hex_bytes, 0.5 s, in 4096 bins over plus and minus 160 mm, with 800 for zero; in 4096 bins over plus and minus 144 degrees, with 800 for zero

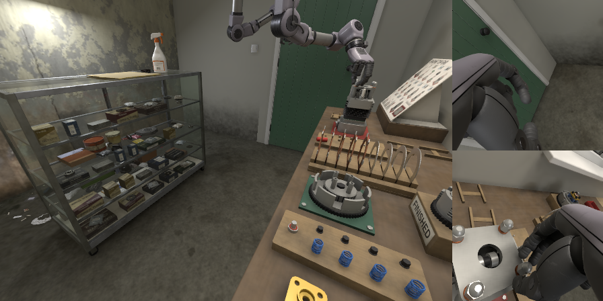R 577 108 871, -1 100 0, 16 0 -99, 22, tips 15 28 124, 22 66 125, 5 65 125, -12 41 59, -27 39 53. L 426 -54 1535, 0 100 0, -94 0 -33, 13, tips 15 -27 109, 23 -66 110, 5 -43 74, -11 -40 66, -27 -37 59. Base. Camera 1143, 0 46 89, 100 -1 0

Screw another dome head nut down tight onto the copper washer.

7FB7F37FB8008044D3BDA8008008007FD7F07FF8007E38018037F88338057F9826800800800800800800DCB800800800800800800800800800800800800800800800800800800
